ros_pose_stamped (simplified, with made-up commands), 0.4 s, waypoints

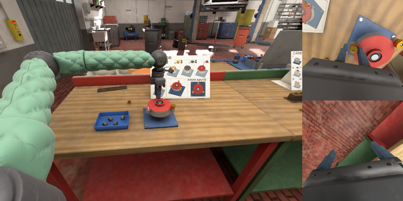R 660 -560 223, 0 0 -100, 0 100 0, 110. L 745 363 109, 0 0 -100, -69 -72 0, 32. Head 31 32. Camera 138 44 504, 72 43 -54, 51 -86 0
right_pose: {position: {x: 0.6603, y: -0.5600, z: 0.2232}, orientation: {x: 0.000, y: -1.000, z: -0.001, w: 0.001}}
right_gripper: {position: 0.1100}
left_pose: {position: {x: 0.7450, y: 0.3626, z: 0.1089}, orientation: {x: -0.928, y: 0.373, z: 0.000, w: 0.001}}
left_gripper: {position: 0.0317}
head: {pan: 0.536, tilt: 0.560}

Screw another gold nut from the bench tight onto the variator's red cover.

right_pose: {position: {x: 0.6601, y: -0.5600, z: 0.2233}, orientation: {x: 0.000, y: -1.000, z: 0.000, w: 0.001}}
left_pose: {position: {x: 0.7448, y: 0.3627, z: 0.1087}, orientation: {x: -0.999, y: -0.054, z: -0.001, w: 0.000}}
head: {pan: 0.535, tilt: 0.560}
